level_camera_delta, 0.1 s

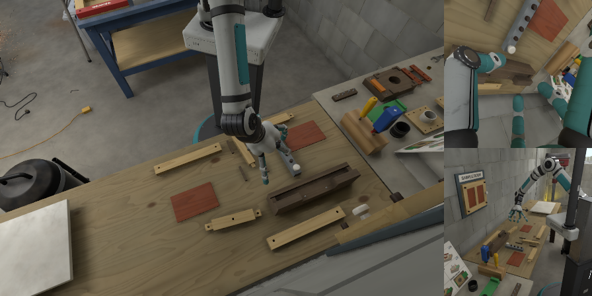R 125 671 389, 46 86 21, 89 -46 -6, 63, tips 0 -39 146, 113 -36 129, 23 32 146, -23 32 146, -113 -36 129. Base. Camera 906, -6 86 50, 100 7 0

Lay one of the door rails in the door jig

R500500501500500500501t500500500i500500500m500501500r500500500l500500500 B545495499
